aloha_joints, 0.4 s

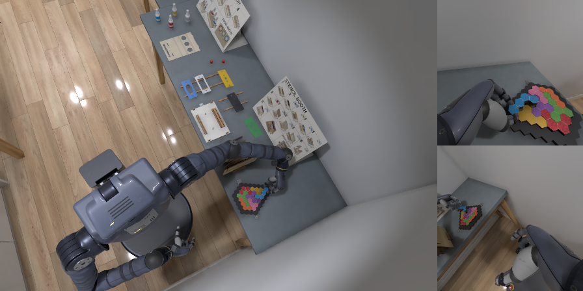R joints 15 23 -63 129 31 -70 85, 245 105 921, -50 65 -57, 85 26 -45, 58, tips 15 -4 124, 15 96 126, 6 43 74, -10 40 66, -21 39 60. L joints -3 54 23 43 102 -90 -56, 331 587 844, -12 -61 -79, -98 20 0, 10, tips 15 -28 125, 16 -61 126, 7 -45 62, -10 -42 56, -22 -41 51. Torso joints 765. Base. Camera 310 87 2351, -21 28 -94, 63 77 9
[-0.055, 0.947, 0.394, 0.747, 1.789, -1.564, -0.978, 0.10, 0.015, -0.028, 0.125, 0.016, -0.061, 0.126, 0.007, -0.045, 0.062, -0.010, -0.042, 0.056, -0.022, -0.041, 0.051, 0.258, 0.402, -1.099, 2.248, 0.537, -1.220, 1.476, 0.61, 0.015, -0.004, 0.124, 0.015, 0.096, 0.126, 0.006, 0.043, 0.074, -0.010, 0.040, 0.066, -0.021, 0.039, 0.060, 0.765, 0.000, 0.000, 0.000]

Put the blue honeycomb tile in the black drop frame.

[-0.029, 0.946, 0.373, 0.718, 1.776, -1.570, -1.003, 0.00, 0.017, -0.040, 0.121, 0.017, -0.049, 0.122, 0.007, -0.045, 0.063, -0.011, -0.042, 0.056, -0.021, -0.041, 0.051, 0.259, 0.403, -1.099, 2.247, 0.539, -1.220, 1.475, 0.61, 0.015, -0.004, 0.124, 0.015, 0.097, 0.125, 0.006, 0.044, 0.074, -0.010, 0.040, 0.066, -0.021, 0.039, 0.059, 0.765, 0.000, 0.000, 0.000]
